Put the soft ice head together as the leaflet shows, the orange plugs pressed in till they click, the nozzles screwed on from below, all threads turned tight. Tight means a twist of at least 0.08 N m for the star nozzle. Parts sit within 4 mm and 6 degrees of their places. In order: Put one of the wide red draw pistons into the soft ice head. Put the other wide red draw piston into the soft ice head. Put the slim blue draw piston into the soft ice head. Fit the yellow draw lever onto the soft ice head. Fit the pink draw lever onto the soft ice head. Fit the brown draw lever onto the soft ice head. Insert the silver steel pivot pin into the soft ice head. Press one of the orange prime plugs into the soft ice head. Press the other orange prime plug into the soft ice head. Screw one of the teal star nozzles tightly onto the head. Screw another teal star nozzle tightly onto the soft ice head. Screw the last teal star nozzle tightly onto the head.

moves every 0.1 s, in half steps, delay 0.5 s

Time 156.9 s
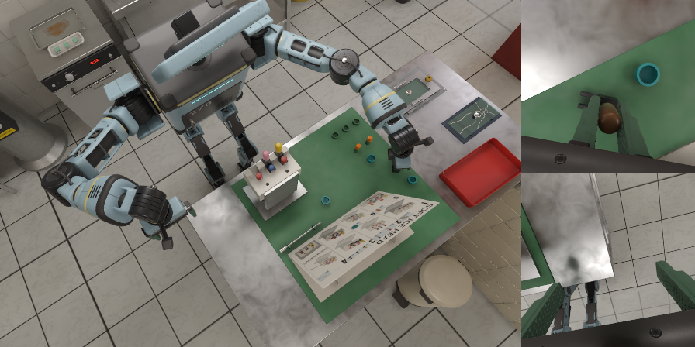C568 R427730303501600500418501443110e358700325 L618783371528596499494500400020e560721435

L441428487499520502500
L418432483500530503500e511450540
L409436481502536501500e506450534
L407438480502540501500e502458525
L406440478500544503500e501466524
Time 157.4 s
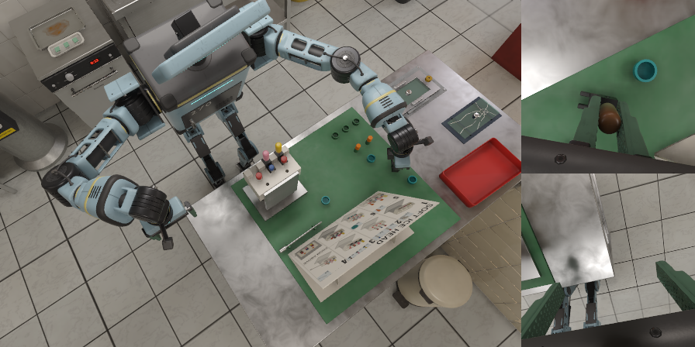C568 R427730303501600500418500443110e358700325 L615778370528596498491500400020e561717438

L406438478499548502500e500470518
L405440480500550500500e497472510
L404440477502552501500e490468502
L403438476502554501500
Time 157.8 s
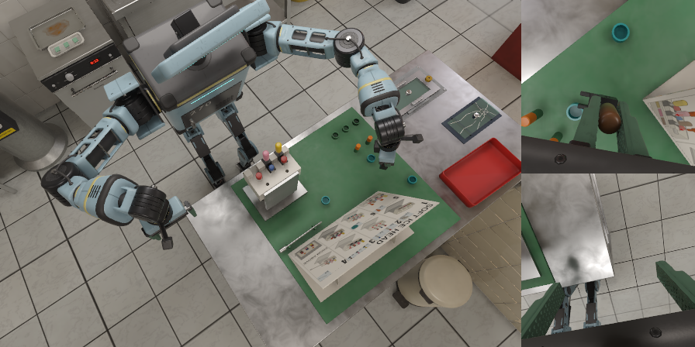C568 R427730303501600500418501443110e358699325 L596763366527596491466501406020e563707446

L403442478502556501500
L404438477499558502500
L403440478500558503500
L403440478502558501500e481474476
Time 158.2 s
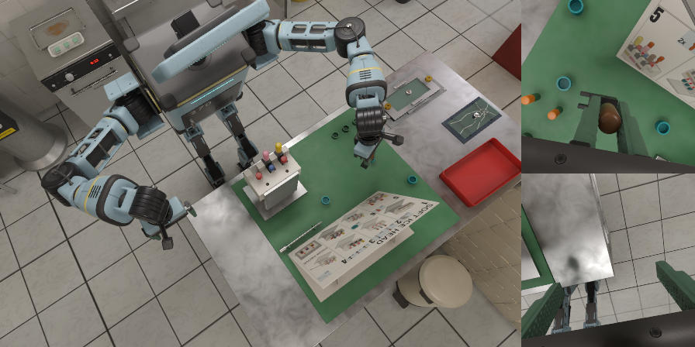C568 R427729303501600500418501443110e358699325 L576750362521596482434500425020e562700449

L402440477500558500500e478472474
L402442480500558500500e476474469
L401444484502558501500e475478468
L398446487500558503500e473478470
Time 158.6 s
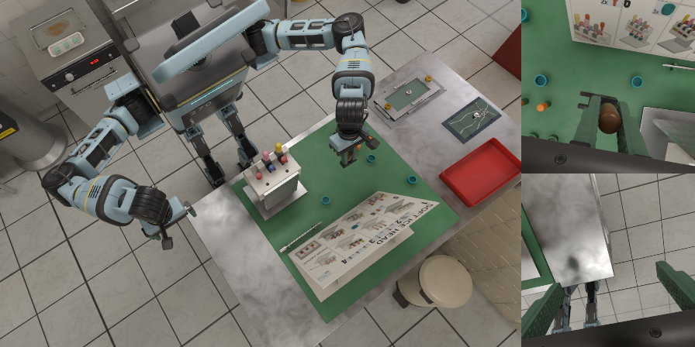C568 R427730303501600500418501443110e358700325 L555737357511596475409500460020e560695446

L394452492499556502500
L393452499500554500500
L392458504500552500500
L390462507502552501500
